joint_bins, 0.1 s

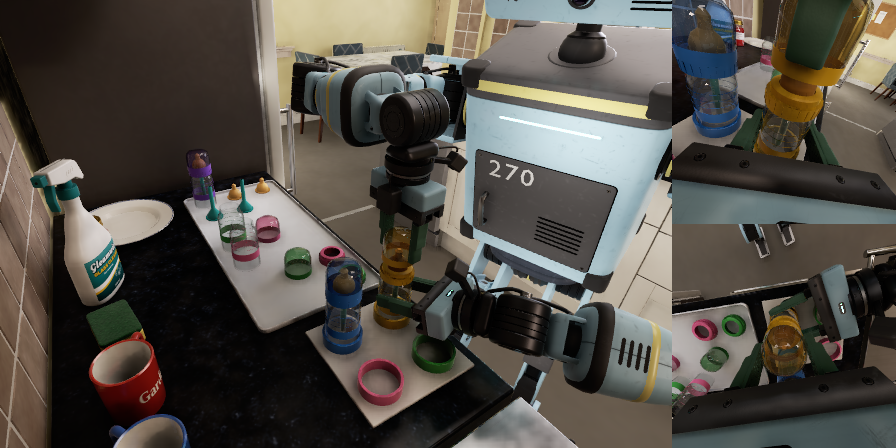R joints 116 26 -89 104 -81 93 87, 436 -79 162, -1 0 -100, 16 99 0, 55. L joints 69 30 -73 104 -79 25 -45, 437 -80 66, 8 -96 -26, -100 -8 1, 55. Torso joints 472. Base. Camera 881 215 516, -61 -60 -52, -71 71 1

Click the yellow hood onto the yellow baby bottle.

127 128 127 128 127 127 128 111 128 128 128 128 128 128 128 117 128 128 128 128
